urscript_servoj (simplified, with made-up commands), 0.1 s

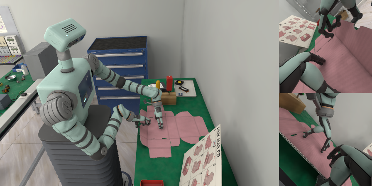R joints 24 1 -66 96 2 -101 101, 362 89 869, 26 1 -96, 96 6 26, 31, tips 12 10 91, 13 70 91, 5 36 63. L joints 27 33 -30 85 90 -75 -29, 454 154 843, 2 -2 -100, -28 96 -3, 81, tips 13 8 103, 18 -89 104, 4 -90 105. Torso joints 336. Base. Camera 444 -852 1745, -9 83 -55, 100 6 -6
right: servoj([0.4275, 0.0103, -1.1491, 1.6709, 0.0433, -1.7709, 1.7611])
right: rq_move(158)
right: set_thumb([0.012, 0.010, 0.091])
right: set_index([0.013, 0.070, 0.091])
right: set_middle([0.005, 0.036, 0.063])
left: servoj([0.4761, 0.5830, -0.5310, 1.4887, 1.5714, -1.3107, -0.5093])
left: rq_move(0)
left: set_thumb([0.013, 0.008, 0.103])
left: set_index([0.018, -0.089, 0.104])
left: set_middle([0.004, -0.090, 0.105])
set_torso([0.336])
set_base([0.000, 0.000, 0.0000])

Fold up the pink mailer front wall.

right: servoj([0.4485, -0.0002, -1.1142, 1.6740, 0.0678, -1.7808, 1.7313])
right: rq_move(163)
right: set_thumb([0.013, 0.011, 0.090])
right: set_index([0.012, 0.070, 0.091])
right: set_middle([0.006, 0.036, 0.062])
left: servoj([0.4800, 0.5713, -0.5449, 1.4591, 1.5600, -1.3144, -0.5147])
left: rq_move(32)
left: set_thumb([0.014, 0.005, 0.103])
left: set_middle([0.005, -0.084, 0.107])
set_base([0.000, 0.000, -0.0001])
